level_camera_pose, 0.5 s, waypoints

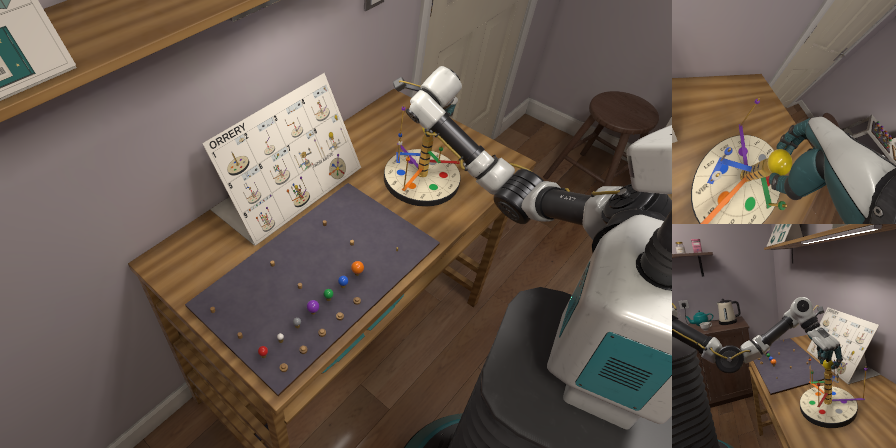R 257 905 1164, -1 100 0, 27 0 96, 34, tips 15 21 125, 24 70 126, 6 70 125, -10 43 56, -22 42 51. Base. Camera 1902, 0 75 67, 100 0 0
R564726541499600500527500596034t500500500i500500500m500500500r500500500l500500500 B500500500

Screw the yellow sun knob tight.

R564726541500600500591500542020t500502500i500499500m500499499l501500501
